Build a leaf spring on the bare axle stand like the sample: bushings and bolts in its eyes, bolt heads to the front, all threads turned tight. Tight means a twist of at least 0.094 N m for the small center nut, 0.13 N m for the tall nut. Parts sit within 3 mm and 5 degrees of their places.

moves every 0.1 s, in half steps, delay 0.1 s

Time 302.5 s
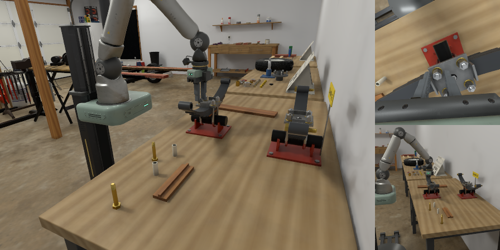C522 R511565485500600500554500584028e446446499

R500500500500396500500
R500500500500394500500
R500500500500394500500
R500500500500394500500
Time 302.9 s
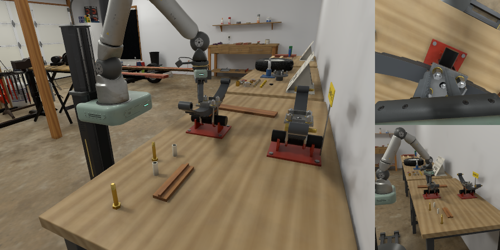C522 R511565485500600500477500597028e444446495

R500500500500394500500
R500500500500394500500
R500500500500394500500
R498500500500394500500
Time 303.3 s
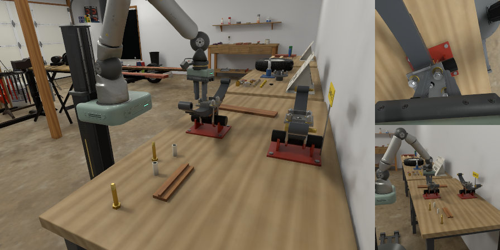C522 R511565485500600500414500551028e443447490

R500500500500396500500e491508466
R500500500500396500500
R500500500500394500500
R500500500500394500500
